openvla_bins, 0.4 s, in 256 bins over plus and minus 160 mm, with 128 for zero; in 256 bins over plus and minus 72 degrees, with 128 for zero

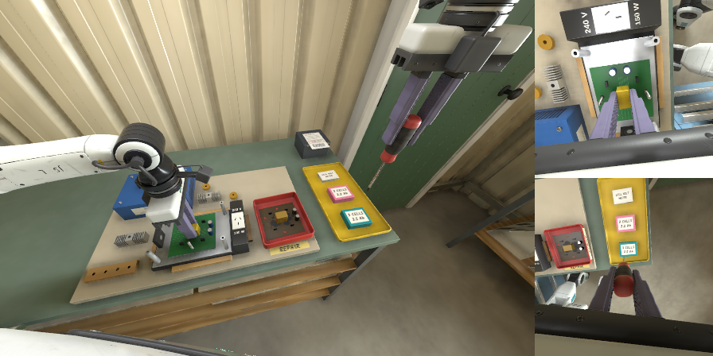R 257 -80 347, 0 71 71, 100 4 -4, 29. L -200 133 469, 0 71 71, 20 69 -69, 21. Base. Head 8 45. Camera 498, 0 -71 -71

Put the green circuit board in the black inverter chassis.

128 128 128 128 128 128 0 128 133 133 128 128 128 0 128 128 128 128 128
